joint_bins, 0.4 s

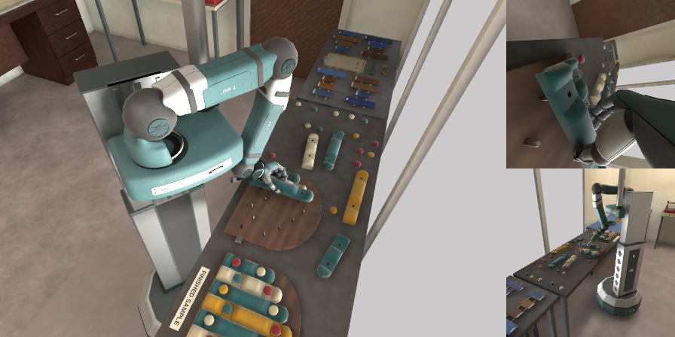R joints -92 76 127 -72 -47, 63 389 70, 43 35 -83, -61 79 2, 39, tips 15 20 124, 22 75 125, 4 72 125. Torso joints 864. Base. Camera 656 -92 997, -57 35 -74, 50 87 2

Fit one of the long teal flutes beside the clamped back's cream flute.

128 136 121 128 127 63 128 128 128 128 128 128 128 128 128 128 128 128 128
